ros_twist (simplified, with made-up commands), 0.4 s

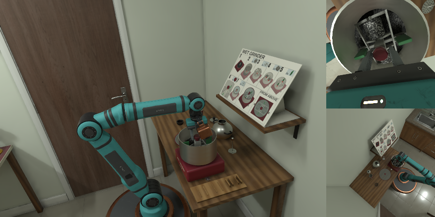R 369 99 210, 0 0 -100, 97 23 0, 47. Camera 385 -924 926, -16 88 -45, 99 12 -12

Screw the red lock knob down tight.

twist: {linear: {x: 0.001, y: 0.002, z: 0.000}, angular: {x: 0.02, y: 0.00, z: 2.08}}
gripper: {position: 0.047}
